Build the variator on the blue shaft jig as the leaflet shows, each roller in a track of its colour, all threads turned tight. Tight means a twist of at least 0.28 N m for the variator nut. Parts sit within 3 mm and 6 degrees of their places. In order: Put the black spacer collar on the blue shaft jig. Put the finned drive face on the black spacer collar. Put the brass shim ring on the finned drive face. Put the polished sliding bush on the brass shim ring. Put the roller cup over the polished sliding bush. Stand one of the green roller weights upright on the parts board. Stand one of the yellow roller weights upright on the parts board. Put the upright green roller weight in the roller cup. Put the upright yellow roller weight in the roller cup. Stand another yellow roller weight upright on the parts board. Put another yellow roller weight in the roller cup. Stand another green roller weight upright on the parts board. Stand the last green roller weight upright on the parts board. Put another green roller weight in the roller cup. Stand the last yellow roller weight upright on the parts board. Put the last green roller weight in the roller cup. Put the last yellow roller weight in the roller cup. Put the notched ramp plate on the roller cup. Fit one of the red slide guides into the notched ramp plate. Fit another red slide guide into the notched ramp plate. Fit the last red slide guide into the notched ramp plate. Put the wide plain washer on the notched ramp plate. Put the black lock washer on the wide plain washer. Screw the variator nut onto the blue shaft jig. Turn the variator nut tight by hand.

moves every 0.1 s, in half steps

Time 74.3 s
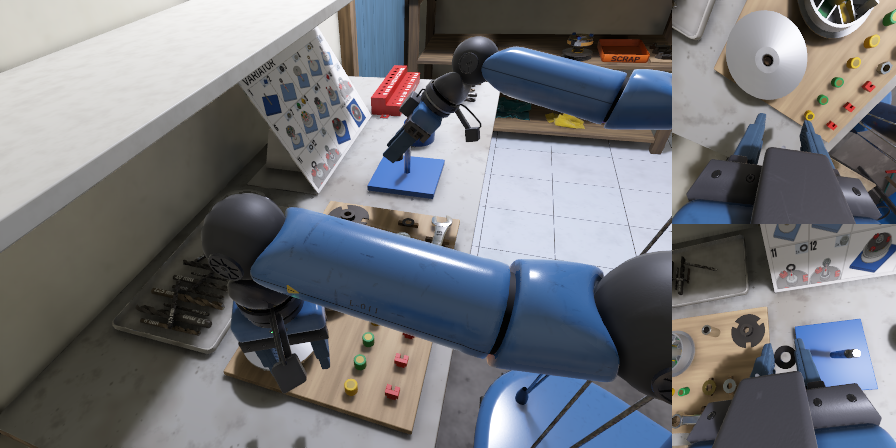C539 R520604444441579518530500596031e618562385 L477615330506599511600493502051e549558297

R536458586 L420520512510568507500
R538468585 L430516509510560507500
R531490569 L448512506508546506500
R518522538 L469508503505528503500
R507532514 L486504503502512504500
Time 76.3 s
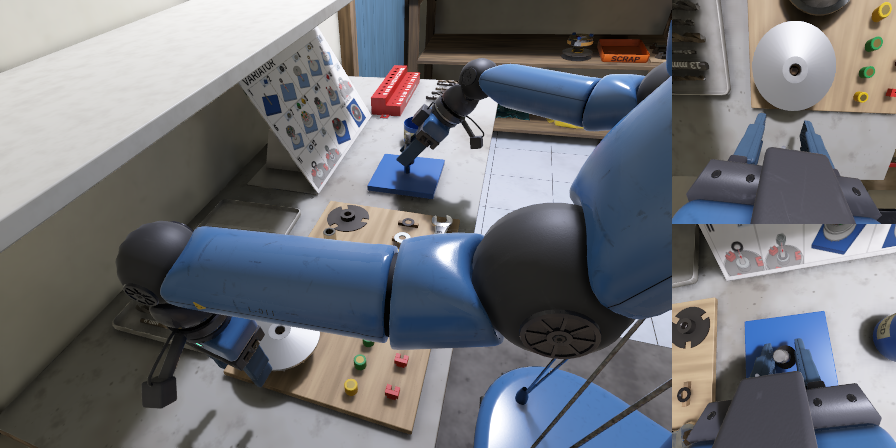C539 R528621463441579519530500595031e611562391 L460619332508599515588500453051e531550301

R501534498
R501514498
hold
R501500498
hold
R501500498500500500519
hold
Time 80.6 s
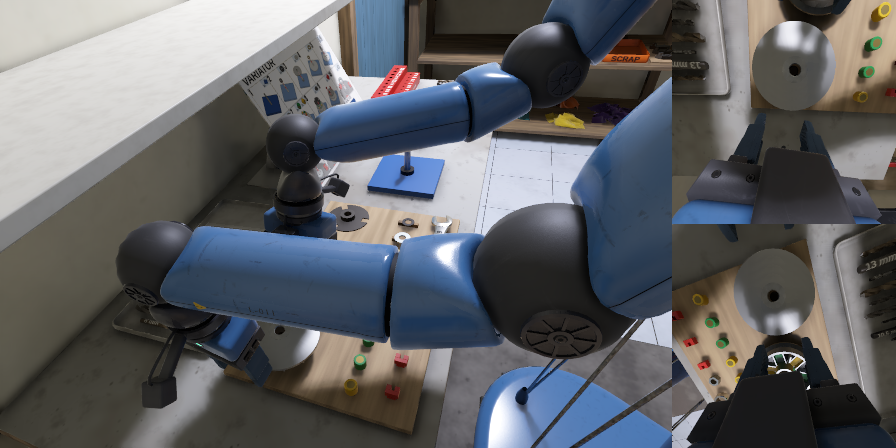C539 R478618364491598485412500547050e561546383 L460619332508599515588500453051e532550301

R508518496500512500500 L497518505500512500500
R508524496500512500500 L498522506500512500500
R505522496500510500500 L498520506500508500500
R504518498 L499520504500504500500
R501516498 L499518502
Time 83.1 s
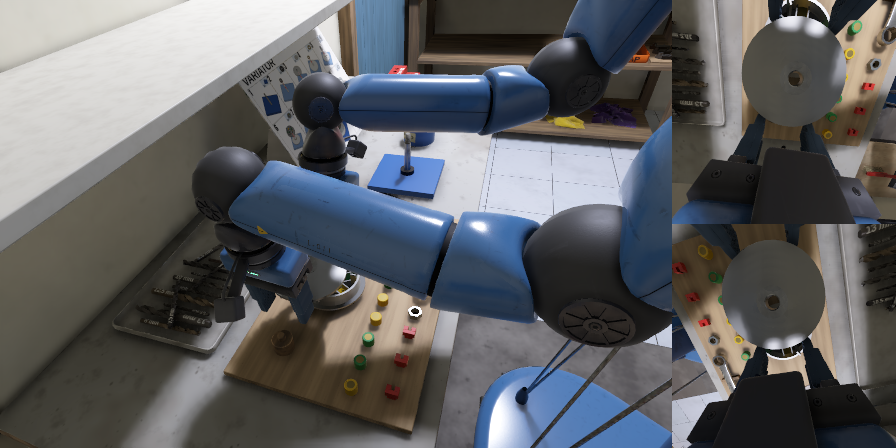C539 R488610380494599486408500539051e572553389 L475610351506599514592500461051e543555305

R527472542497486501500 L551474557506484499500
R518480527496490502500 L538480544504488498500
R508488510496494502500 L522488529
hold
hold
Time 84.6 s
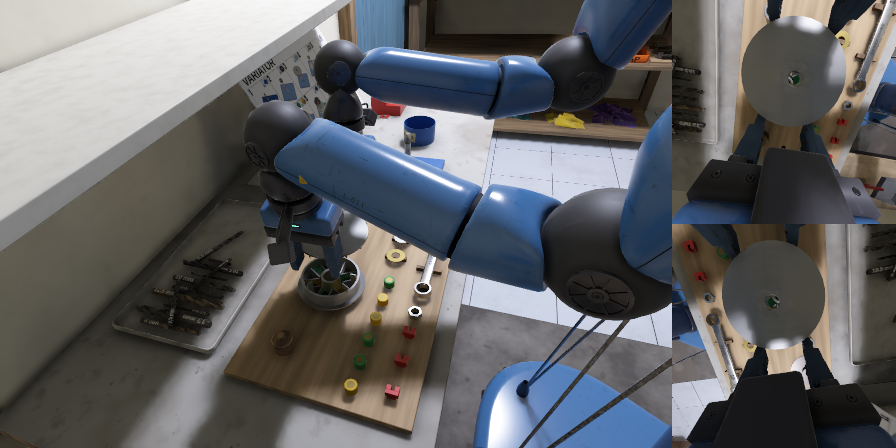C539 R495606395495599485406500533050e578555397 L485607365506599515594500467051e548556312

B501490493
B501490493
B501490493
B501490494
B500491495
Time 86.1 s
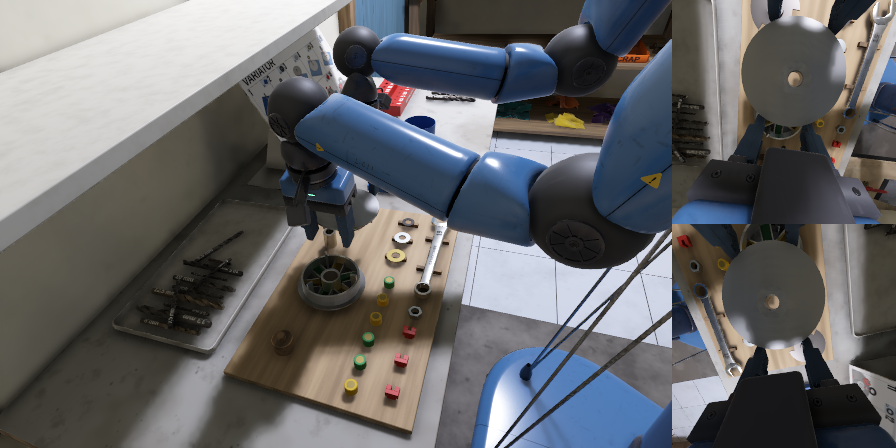C539 R501606410494599486407500538050e584555409 L489606381506599515593500462051e550556325

B500493496
B501492495
B501491494
B500490493
B500490494
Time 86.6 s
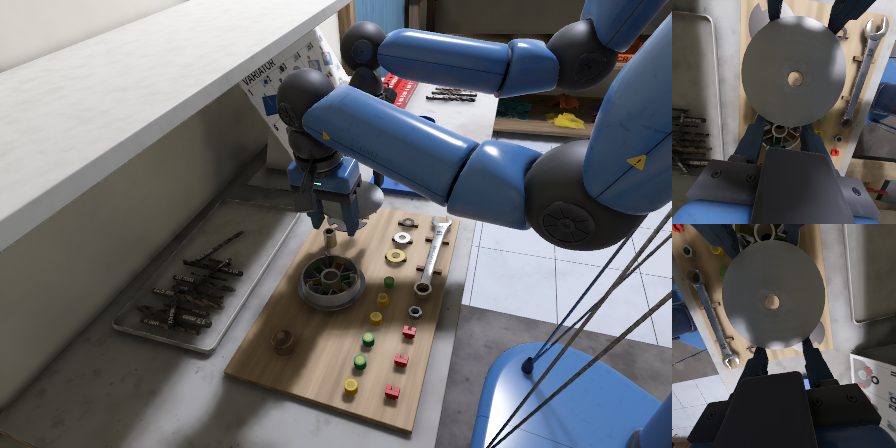C539 R504606417494599486408500539050e587555414 L492606388507599515592500460051e551556331

B501490494
B501490493
B501491493
B501492494
B501492495
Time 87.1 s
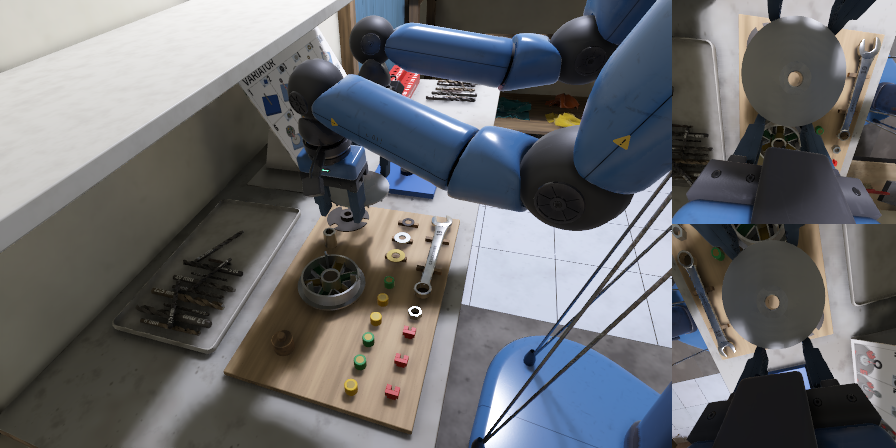C539 R508606425493599486409500542050e590555419 L494606396507599514591500458051e552556337

B500493496
B500495497
B500496497
hold
hold
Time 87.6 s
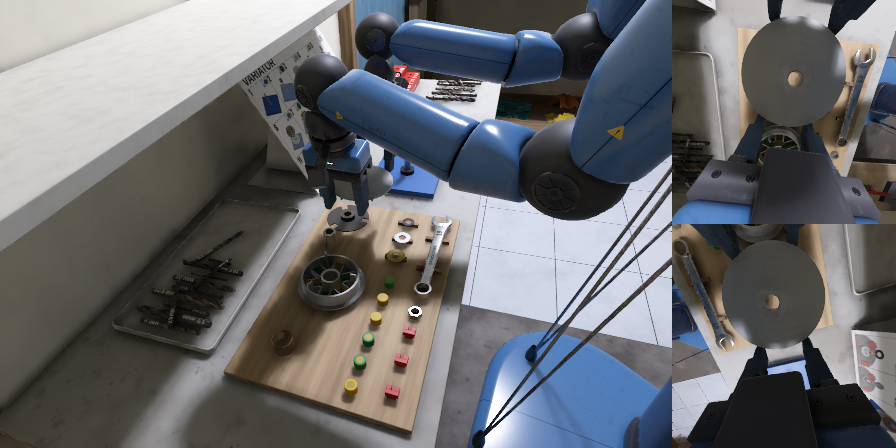C539 R510606429493599486410500543050e592555422 L496606400507599514590500457051e553556341

B500499500
B501497498
B501495497
B501494496
B500493495
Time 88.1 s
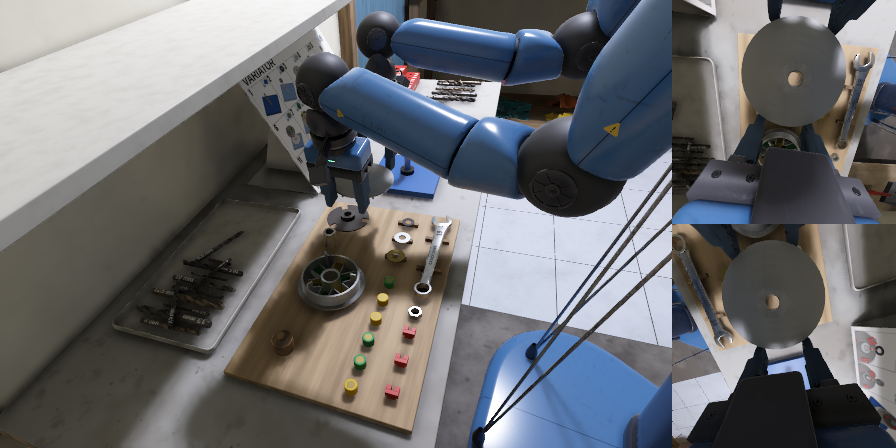C539 R511606431493599486410500543050e593555424 L497606402507599514590500456051e553556343

B500492494
B500491494
B501490494
B501490494
B501490494
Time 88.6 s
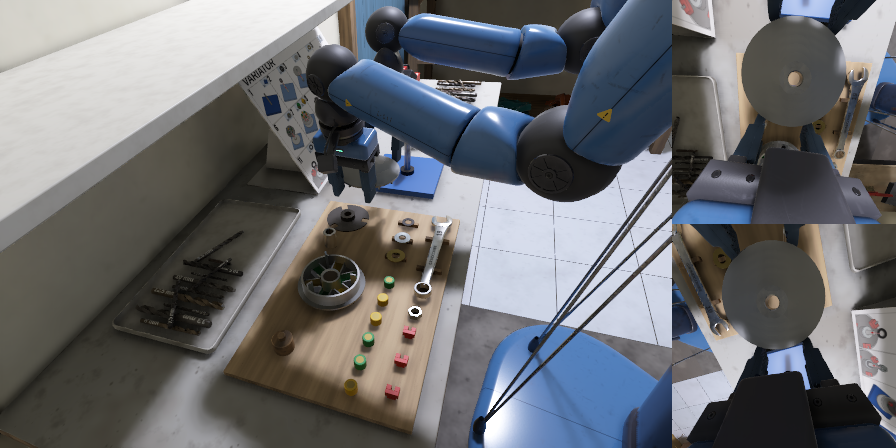C539 R515606438493599486411500546050e597555429 L500606410508599514589500454051e555556349

B501490494
B501491494
B500492494
B500493495
B501494496
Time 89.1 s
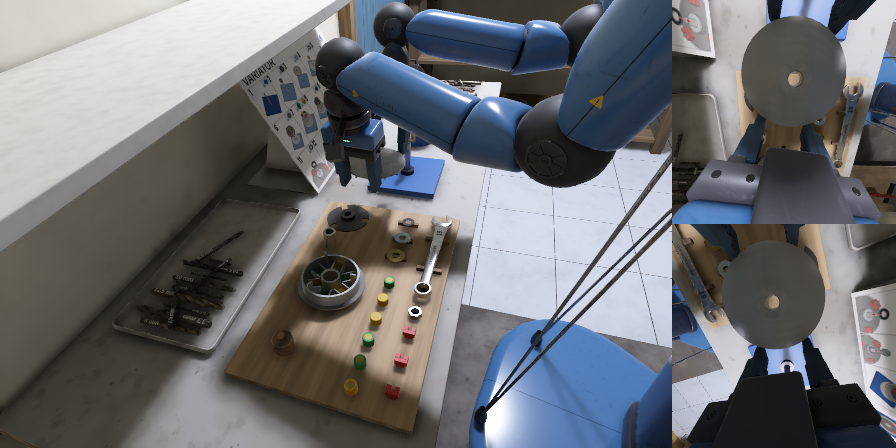C539 R518606445492599486412500548050e600555434 L503606417508599514588500452051e557556355

B501495496
B500496497
hold
hold
B500498499
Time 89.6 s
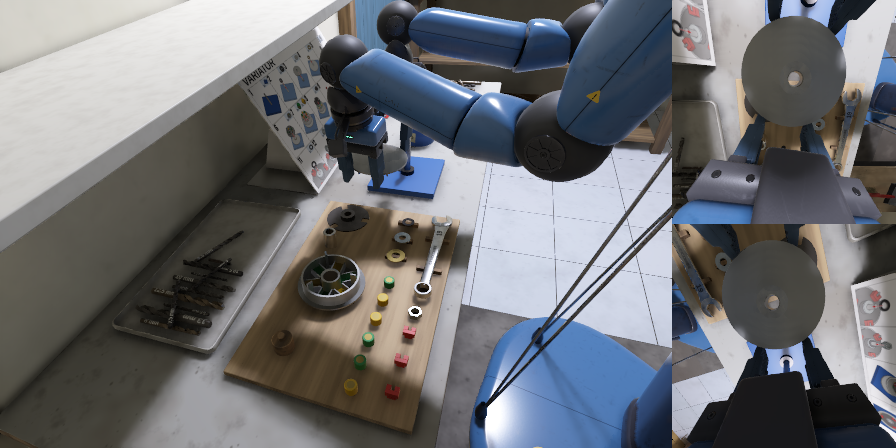C539 R520606448492599486412500548050e601555436 L504606420508599514587500451051e558556357

B501495497
B501493495
L506498513503500499500 B501492494
B500491494
B501490494
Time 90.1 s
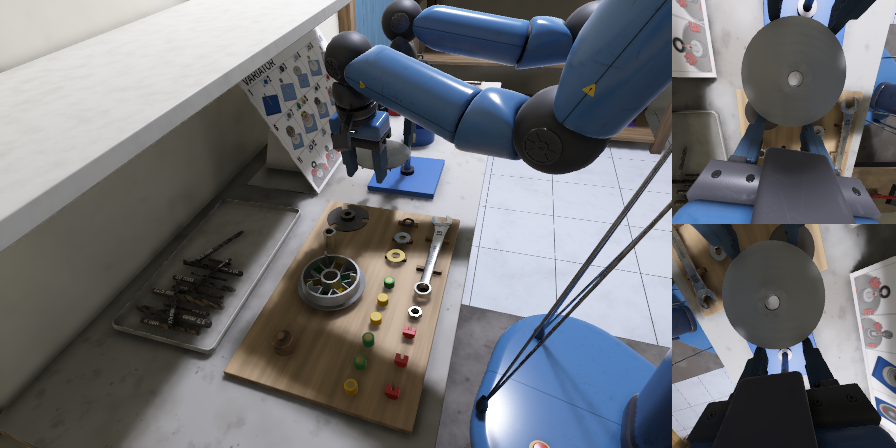C539 R523606453492599486413500550051e604555440 L507607425508599514587500450051e559556361

R496496488 B501491494
B501492495
B500494496
B500496497
hold
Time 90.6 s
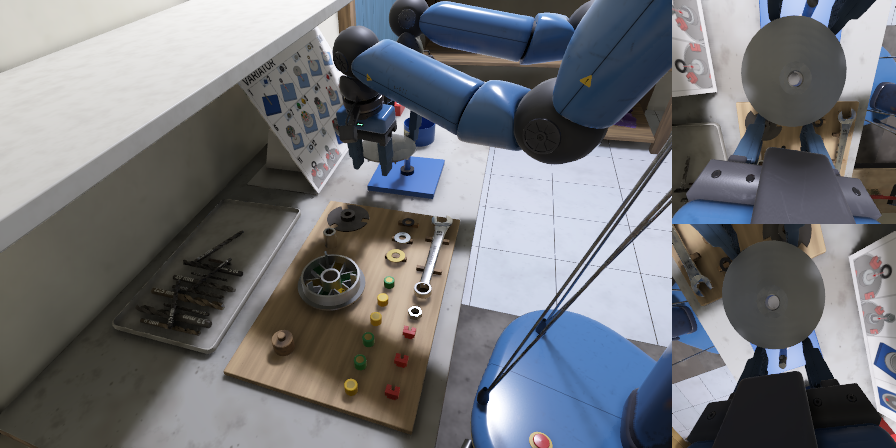C539 R526606458492599487414500551051e607555444 L509607431508599513586500448051e561556366

hold
hold
hold
hold
hold
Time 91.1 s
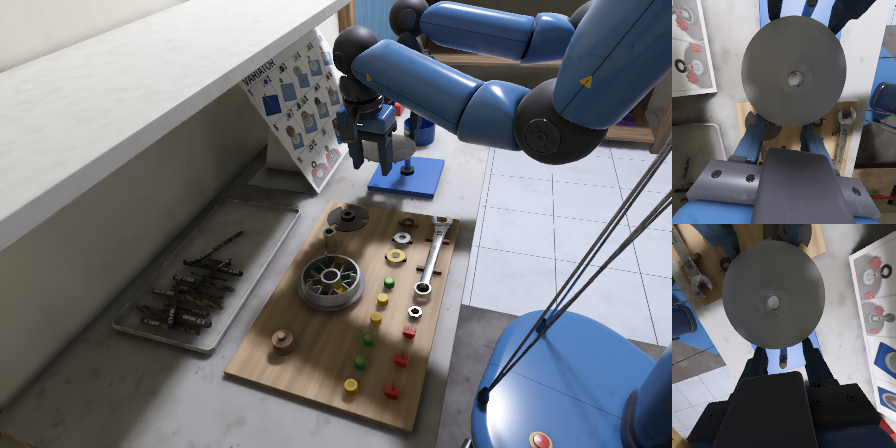C539 R526606458492599487414500551051e607555444 L509607431508599514586500448051e561556366

R504486505496498502500 L516486523503498499500
R514476519 L528476538503496499500
R525482531 L538480551
R533492541 L543492562
R534502546 L545500566
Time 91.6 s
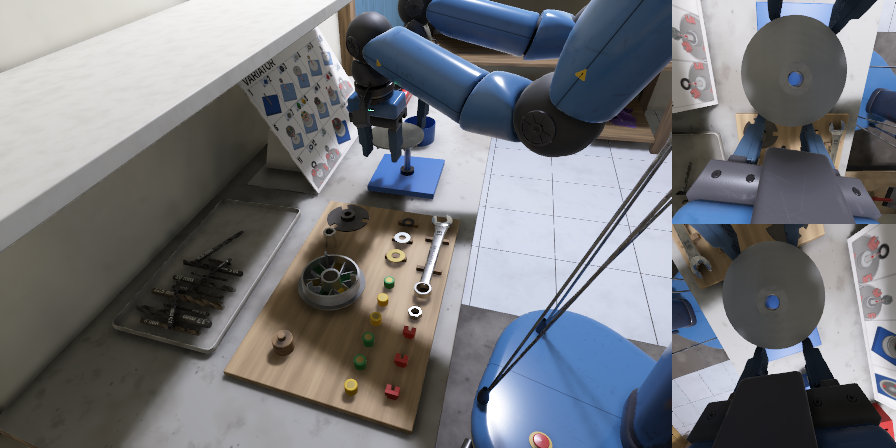C539 R532603467492599486414500550051e610556446 L516604439508599513586500450051e561555370

R533508544 L544506565
R526508534 L537506553
R517504521 L528502540
R508502506 L517500525
L509498515
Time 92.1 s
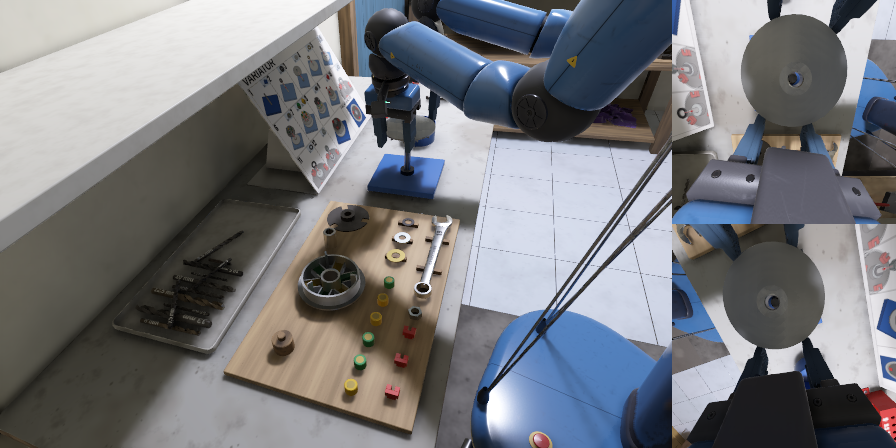C539 R539605477492599486414500550051e614557448 L523606449508599513586500450051e562554375

hold
hold
R494506491 L505502511
R494512491 L503508509
R495516489 L503512509
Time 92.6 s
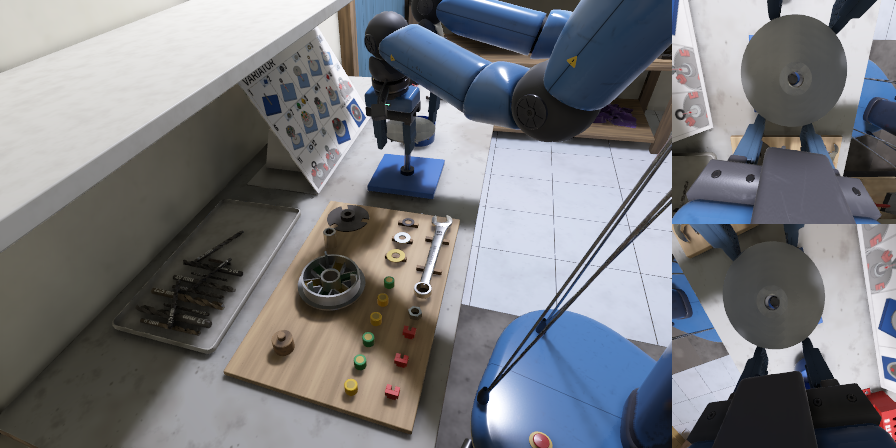C539 R539606477492599486414500550051e614557448 L523607449508599513586500449051e562554375

R495516489 L504514508
R495522489 L506518509
R495526489 L506522509
R495524489 L505524511
R495526489 L505524511
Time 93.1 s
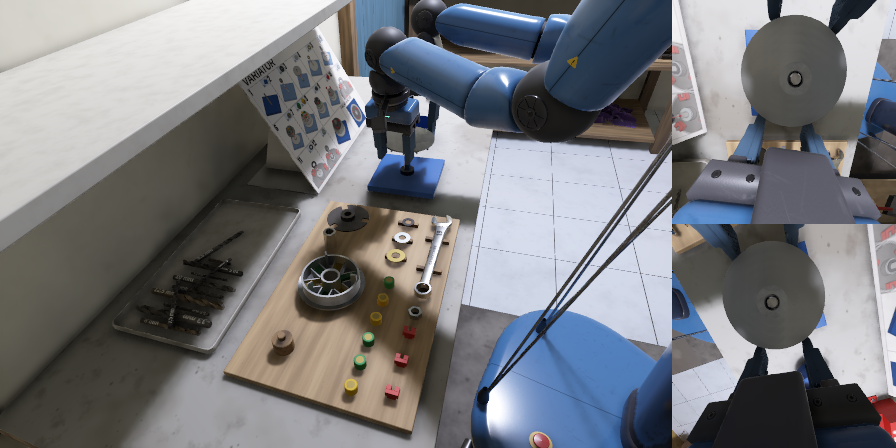C539 R539612477492599486414500550051e614557448 L523613449508599513586500449051e562554375

R495540489 L505538511
R495556489 L506554509
R495558489 L505556511
R495550489 L505548511
R495536489 L505534511
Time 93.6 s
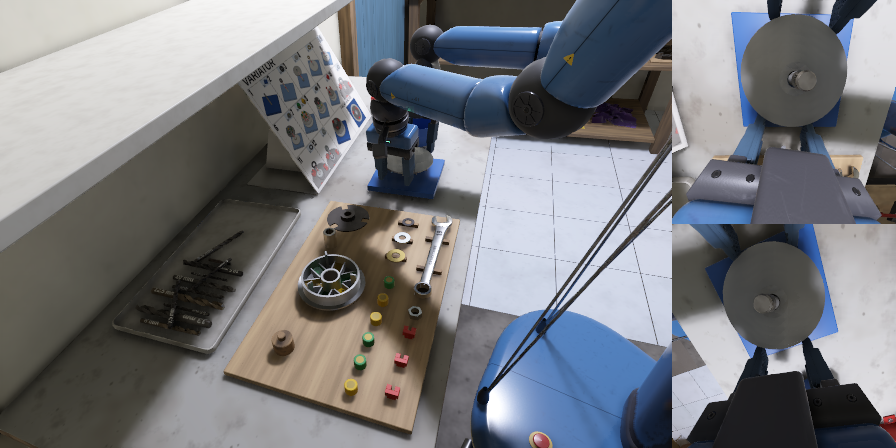C539 R539626477492599486414500550051e614556448 L523627449508599513586500449051e562553376

R495522489 L505518511
R495510489 L505506511
hold
hold
R500500500496500502493 L500498500
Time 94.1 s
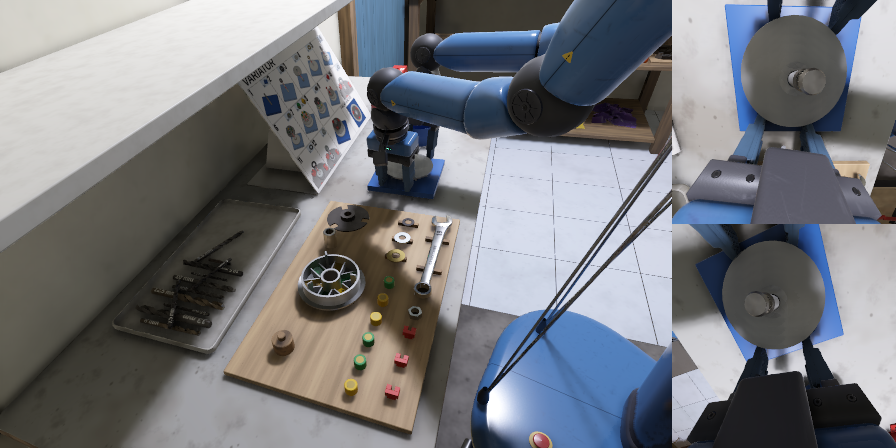C539 R539629476492599486414500551051e613556448 L523630449508599513586500449051e561553377

R506496509 L494496491
R509476515 L489480481
R512454515500498500500 L485462471500500500500
R508430510503490499500 L475462447497500501500
R503412502504480501500 L464472424496500502500
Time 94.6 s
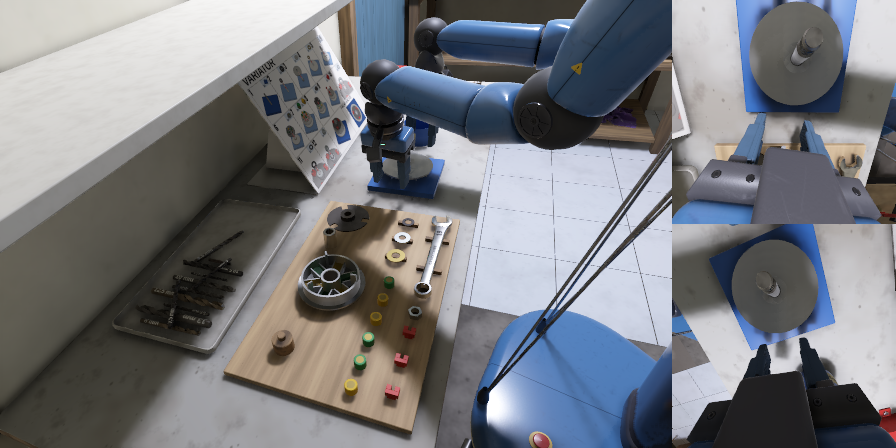C539 R541619480491599485412499548044e615557449 L519623442508599514586500450051e562555371

R497404491506472502500 L457478409495500504500
R493410474506468502500 L455480405493500503500
R486440445507466500500 L456480406493500503500
R479478416507466500500 L456478406493500503500
R474504401504470501500 L455478405492500504500
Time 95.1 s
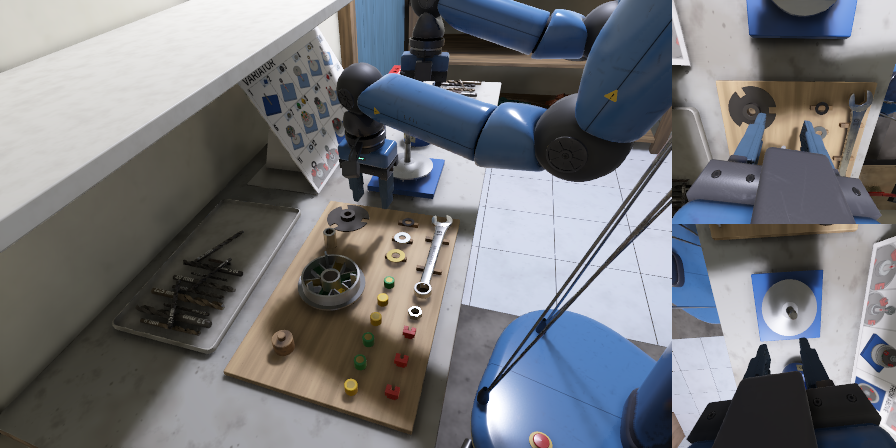C539 R538601468494599490402496520044e614557445 L507617416505599509586500450051e565559359

R472514400504472501500 L455478405492500504500
R474518401504472501500 L456480406493500503500
R474518401504474501500 L456480406493500503500
R474518401504474501500 L456478406493500503500
R473518403504472501500 L457478409492500504500
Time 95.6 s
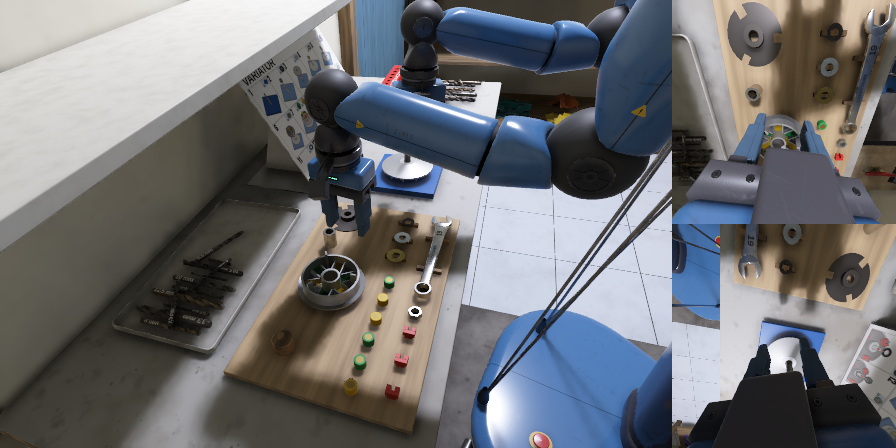C539 R531606441496600493400495494044e612557437 L495611391502600504586500449051e565560352

R474518401503472499500 L461482417
R474518401503474499500 L467486430495500504500
R473518403503474499500 L478490454
R473518403503474499500 L488494478497500501500
R473518403503474499500 L496496492
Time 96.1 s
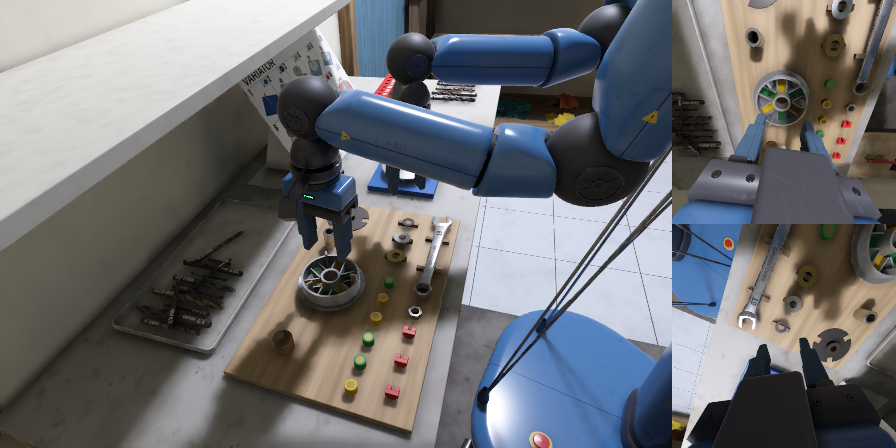C539 R523611414498600496405497468044e603553428 L488608375500600500586500450051e563560350

R473520403503472499500
R475528407503472499500
R479538419503472499500
R488546449503476499500
R494546479502482501500
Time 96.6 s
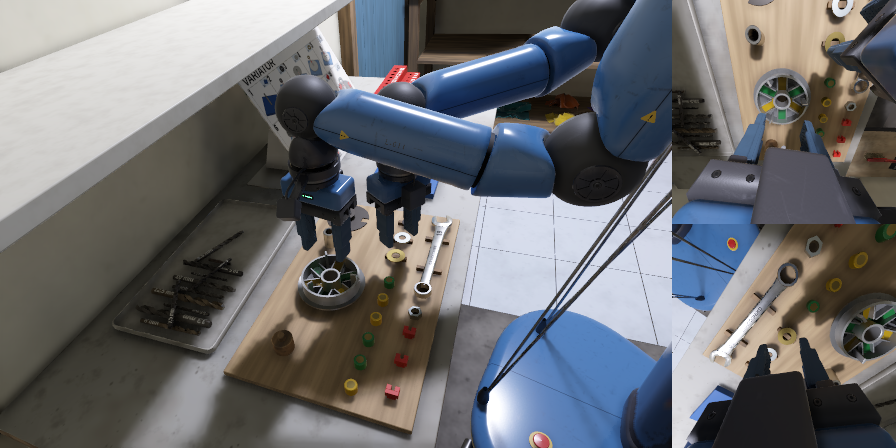C539 R518621391500600500416500445044e592545417 L487608374500600500586500450051e563559350

R499528497
hold
R501500503500500500500
hold
hold
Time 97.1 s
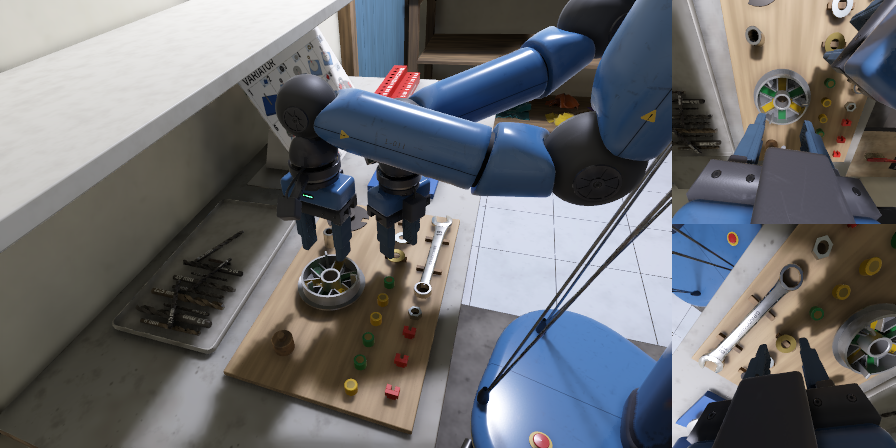C539 R517624391500600500419500442044e590544416 L487608375500600500586500450051e563559350

R496508502500516500500
R492518504500528500500
R494524506500520500500
R498526503
R500516500
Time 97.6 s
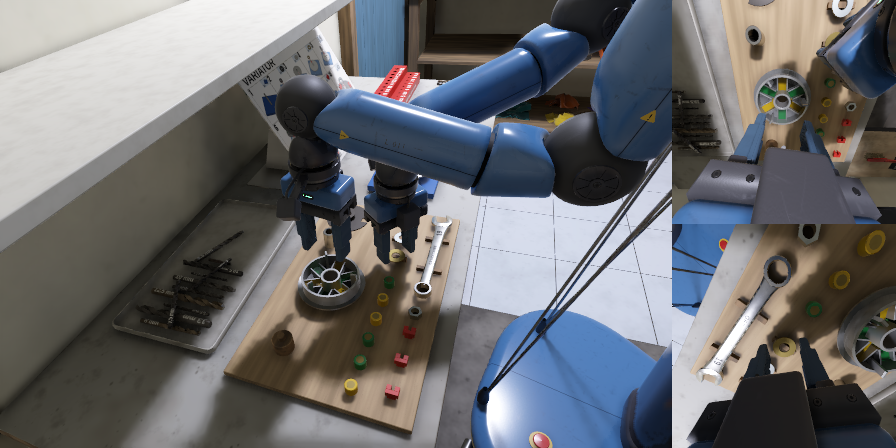C539 R516629392500600500412500453044e587541415 L487608374500600500586500450051e563559350

hold
R500500500
hold
hold
R500500500500500500480 L500500500500500500484
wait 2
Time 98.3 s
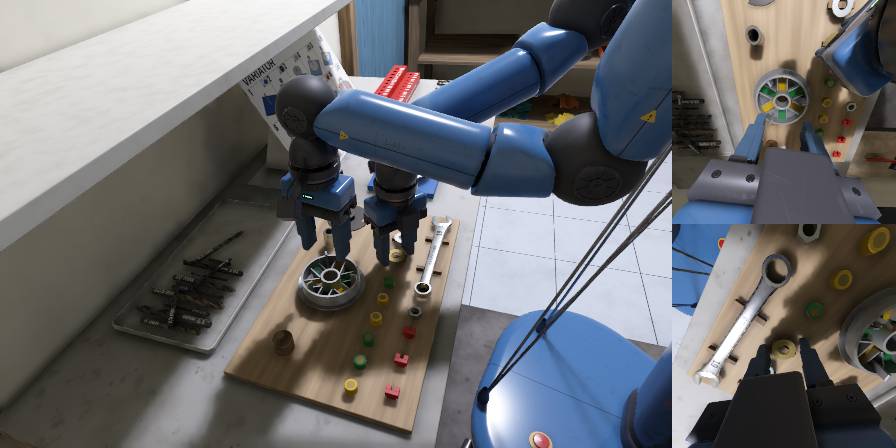C539 R516630392500600500412500453041e586541415 L487608374500600500586500450051e563559350

hold
hold
hold
R501496503 L501500503
R506484513 L498508521
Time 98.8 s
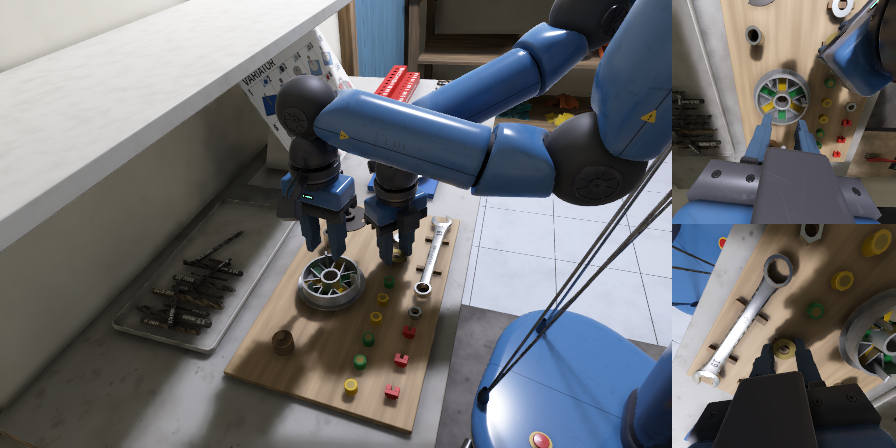C539 R516630392500600500412500452032e587541415 L487608375500600500586500450035e563560350

R516470530 L497518544500502500500
R533458555 L500526569
R552462577 L501534589500502500500
R555464587 L498538597502504501500
R551464589 L497536592
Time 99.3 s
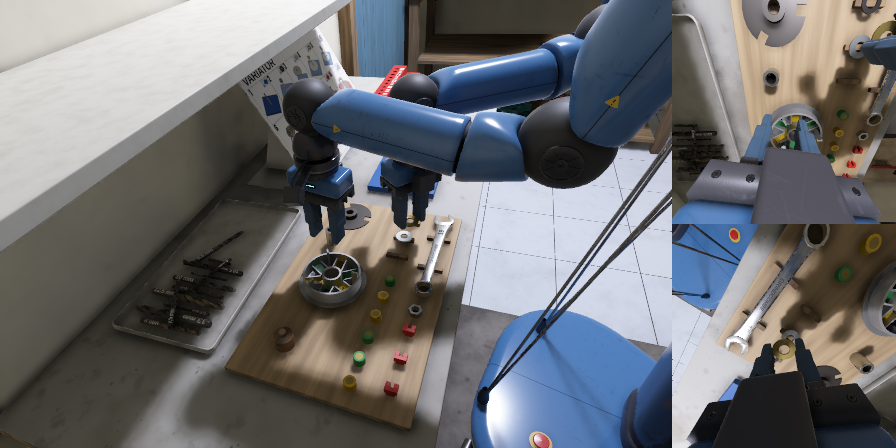C539 R526620408499600500412499453032e604553425 L487616394500600500585500448035e557557357

R542464592 L496528567
R531464595 L497518541
R521464598 L500508519
R515464601 L501500506500502500500
R505466601
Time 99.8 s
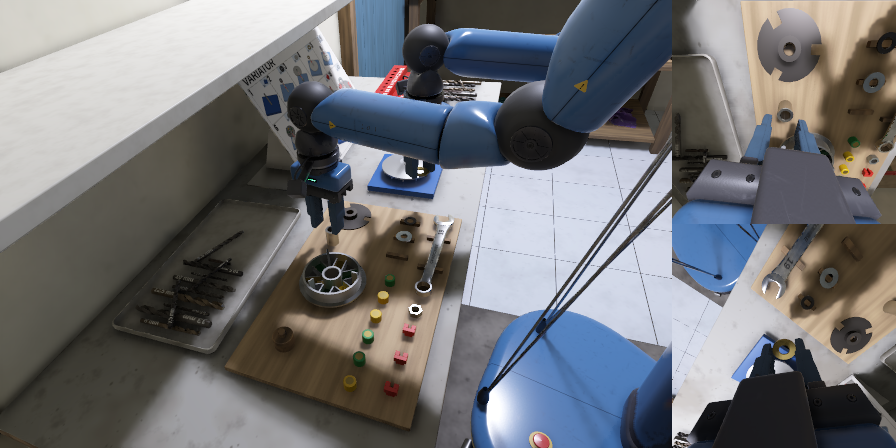C539 R533610434500600500412499453032e613557434 L486620405500600500585500447035e553555362

R498466602
R490466602
R489470596
R494490575 L500500500
R494508549
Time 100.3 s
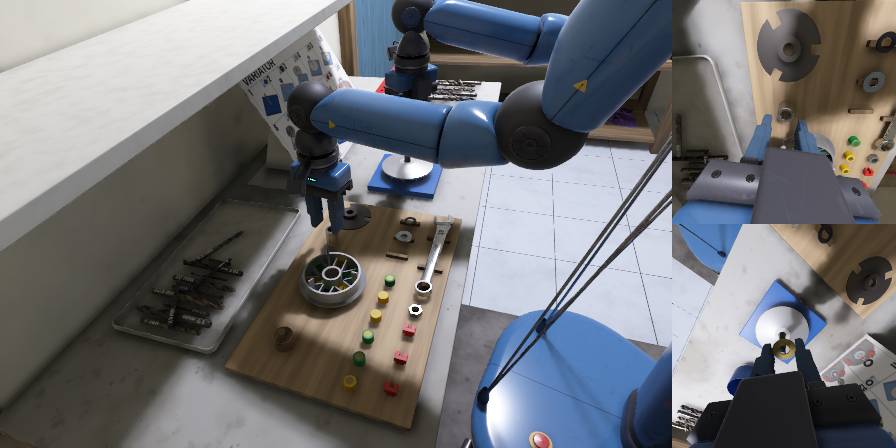C539 R531603460500600500412500453032e608555442 L486620405500600500585500447035e553555362

R497510522
hold
R501500498
hold
hold
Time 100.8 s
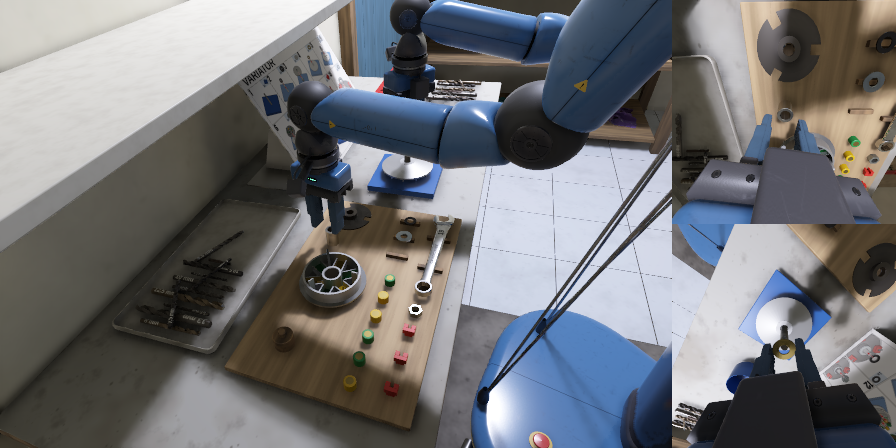C539 R531605463500600500412500453032e608555443 L486620405500600500585500447035e553555362

hold
R500502500 L504508508
R500506500 L508516513
R500508500 L508522510
R500508500 L503524502
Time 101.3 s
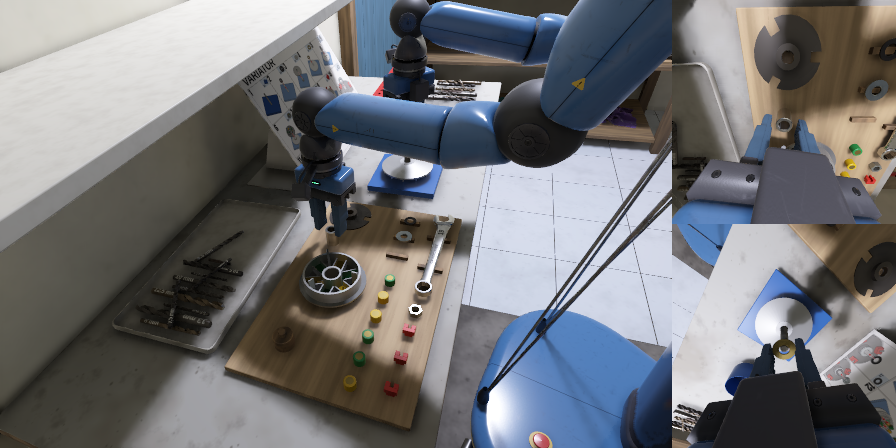C539 R531606463500600500412500453032e608555443 L487624407500600500585500447035e553555363

R500508500 L500524500
R501510498 L500522500
R501518498 L501512498
R501524498
R502520501
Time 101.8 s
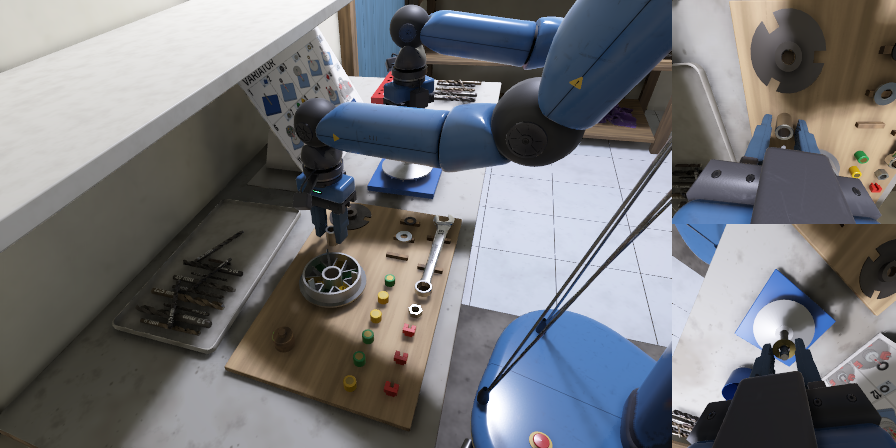C539 R531611463500600500412500453032e608555442 L487628407500600500585500447035e553554363

R500516500
R500518500
R500526500
R500536500
R500542500
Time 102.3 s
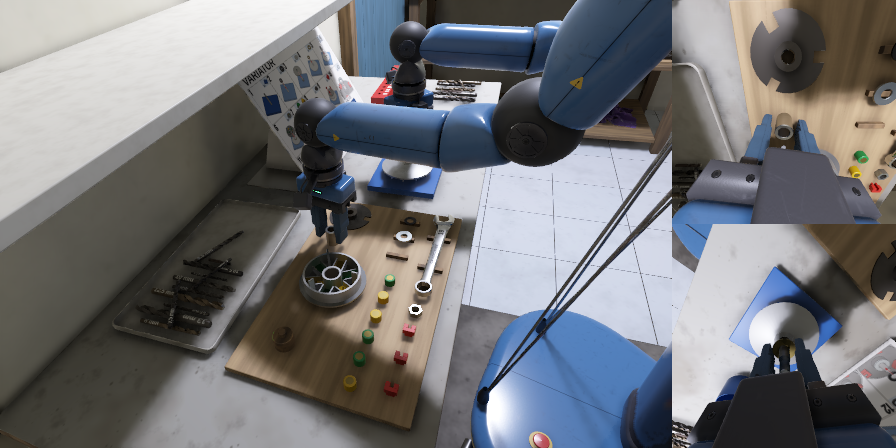C539 R531617463500600500412500453032e608555442 L487628407500600500585500447035e553554363

R500534500
R500520500
R500510500
R500506500
hold
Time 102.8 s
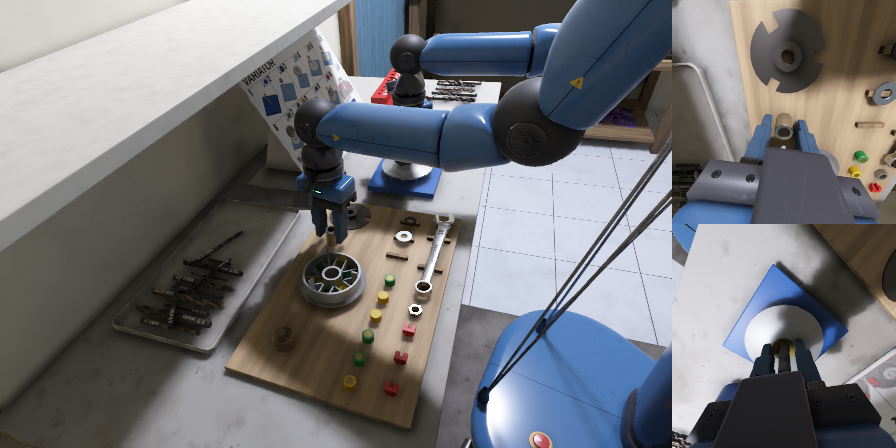C539 R531623463500600500412500453032e607555443 L487628407500600500585500447035e553554363

hold
R500502500500500500510 L500500500500500500483
R500502500500500500508
hold
hold
hold
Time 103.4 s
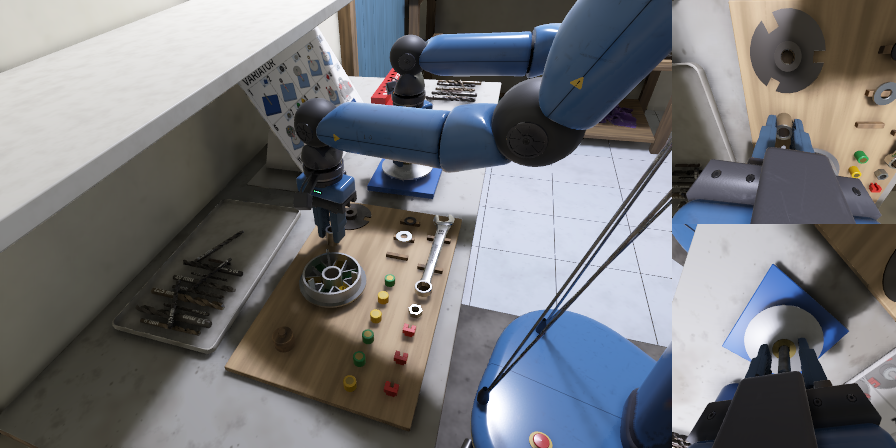C539 R531623463500600500412500453040e607555443 L487628406500600500585500447024e553554363

hold
R501488498 L504492508
R501470498 L514478519500500500494
R500444500 L528466538
R500420500 L546460557
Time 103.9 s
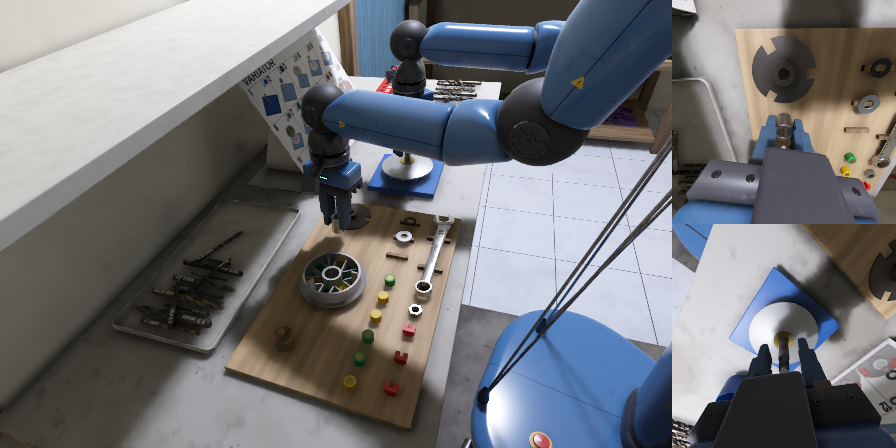C539 R530614463500600500412500453040e608555442 L492623413500600500585500447023e555555364

R509410497 L556458571
R523414491 L560460576
R545444482 L559460577
R570488470 L557460576
R585522462 L559460575
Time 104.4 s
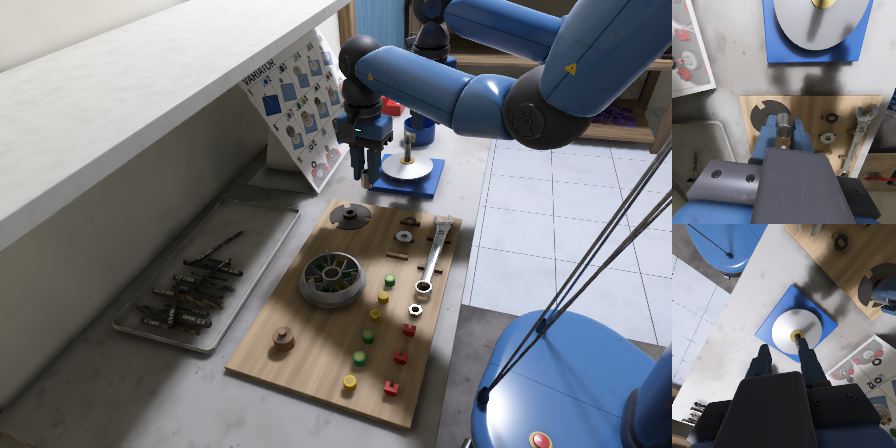C539 R542601458500600500412500453040e616558440 L508612433500600500585500447023e559554371

R587536462 L560460573
R587538462 L559460575
R585538462 L559462575
R582538463 L557460576
R578536465 L559460575
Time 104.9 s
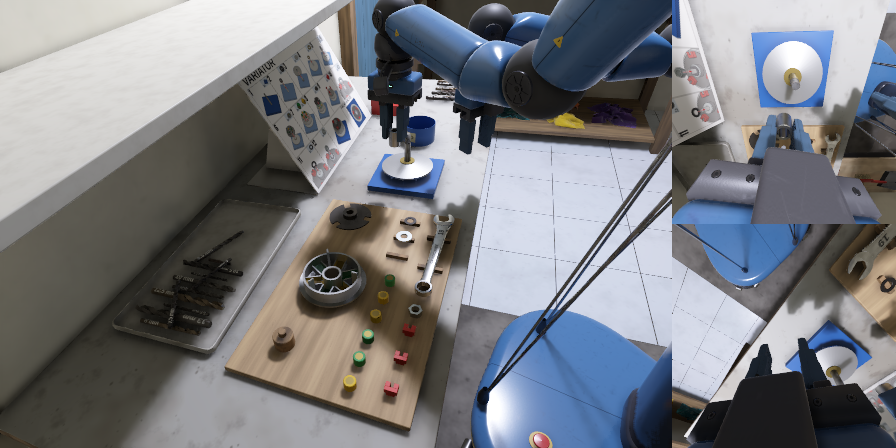C539 R566611448500600500412500453040e641562434 L524601454500600500585500447023e561550383

R564528473 L549474564
R540518483 L535498545
R518510490 L520510525
R505504496 L506506509
hold
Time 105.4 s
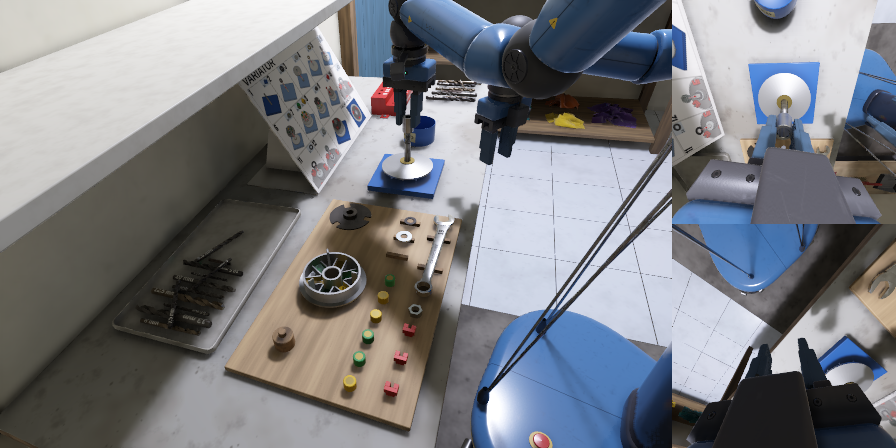C539 R573615444500600500412500453040e652562432 L531600463500600500585500447023e563546390

hold
hold
hold
L500506500
L500516500
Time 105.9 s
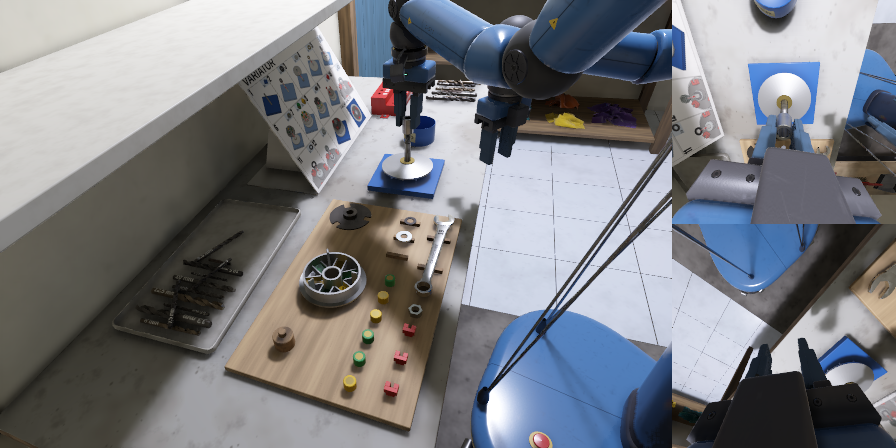C539 R573615444500600500412500453040e652562432 L531602463500600500585500447023e563546390

L500524500
L500528500
L500526500
L500526500
L500538500
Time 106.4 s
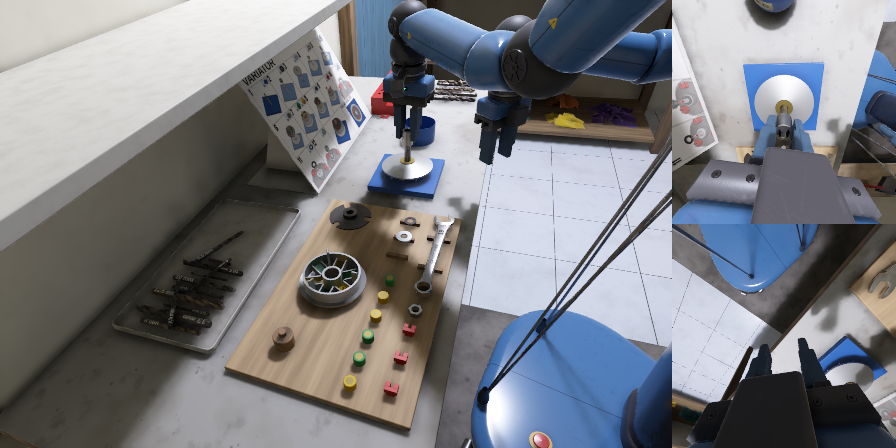C539 R573615444500600500412500453040e652562432 L531609463500600500585500447023e563546390

L500552500502498501500
L500546500
L500532500
L500514500
hold
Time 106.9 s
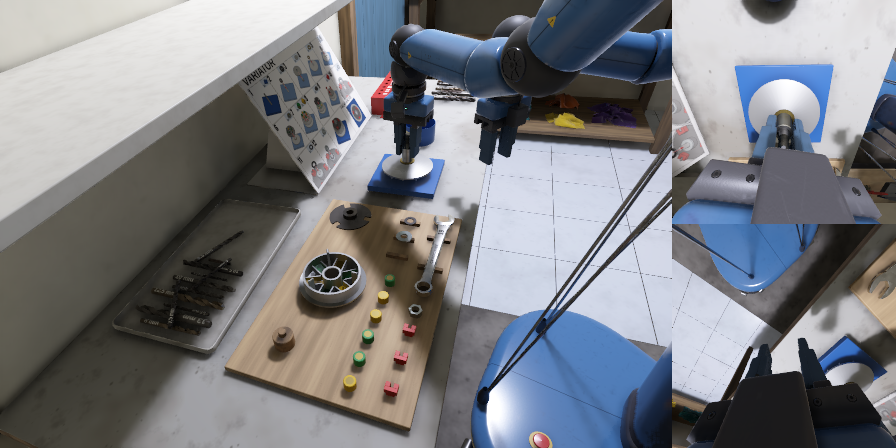C539 R573615444500600500412500453040e652562432 L531618463500600500585500447023e563546391

hold
L500500500500500500520
hold
hold
hold
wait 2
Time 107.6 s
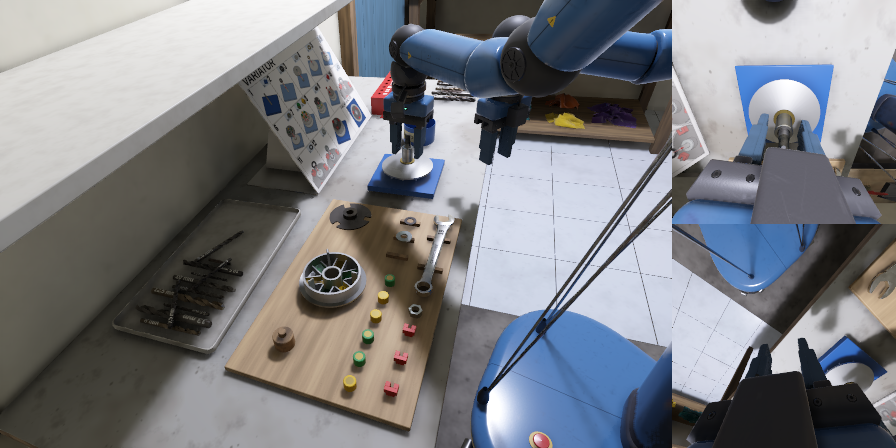C539 R573615444500600500412500453040e652562432 L530618463500600500585500447043e563546391

L500488500
L500468500
L494460484
L481464456
L466478432
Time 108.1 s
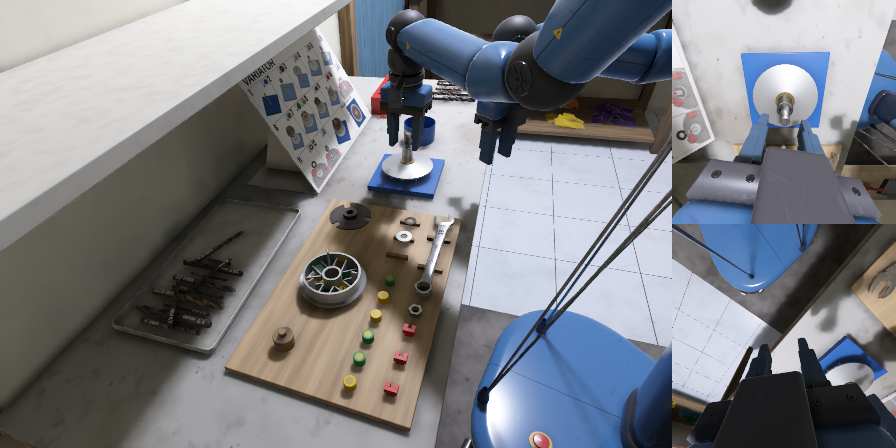C539 R573615444500600500412500453040e652562432 L528610457500600501585501447043e563549386

L457496416
L454508410
L452510409
L454510410
L454510410
